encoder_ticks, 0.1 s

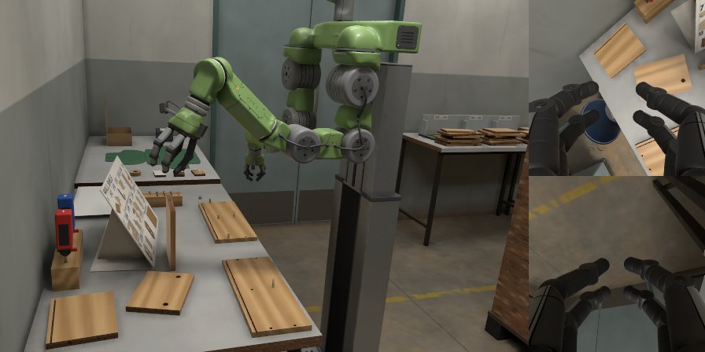R joints 85 -4 46 47 11 -79 -41, 79 -726 68, -15 -39 -91, 94 -34 -1, 15, tips 18 -15 147, 18 16 147, -18 15 147, -18 -15 147. L joints 6 -7 87 53 47 -132 94, 596 255 399, 46 7 -89, -53 -78 -34, 40, tips 18 28 147, 18 -28 147, -18 -28 147, -18 28 147. Torso joints 778. Base. Camera 695 1379 704, -29 -92 -28, -96 29 6
3019,2000,2576,2582,2176,1148,1584,15,18,-15,147,18,16,147,-18,15,147,-18,-15,147,2114,1969,3035,2648,2587,542,3121,40,18,28,147,18,-28,147,-18,-28,147,-18,28,147,778,0,0,2048

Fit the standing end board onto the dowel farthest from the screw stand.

3020,2000,2577,2583,2176,1147,1583,15,18,-15,146,18,16,147,-18,15,147,-18,-15,147,2070,1959,3028,2639,2590,529,3109,40,18,28,147,18,-28,147,-18,-27,147,-18,28,147,778,0,0,2048
